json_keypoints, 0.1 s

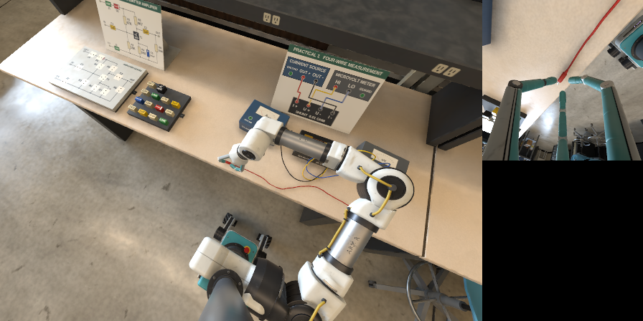R 403 220 48, 0 38 -93, -100 -9 -4, 29, tips 0 -21 200, 18 10 199, -18 10 199. Base. Camera 163 24 847, 31 18 -93, 48 -88 0
{"arm": {"points": [403.1, 175.2, 159.4, 427.2, 222.7, 49.1, 378.9, 218.3, 47.4], "thumb": [0.0, -20.7, 199.5], "index": [17.9, 10.4, 199.1], "middle": [-17.9, 10.4, 199.4]}, "base": [0.0, 0.0, 0.000]}

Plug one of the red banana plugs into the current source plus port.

{"arm": {"points": [403.3, 176.0, 140.1, 427.5, 223.5, 29.8, 378.8, 219.0, 28.0], "index": [18.2, 10.6, 199.1], "middle": [-17.9, 10.5, 199.3]}}
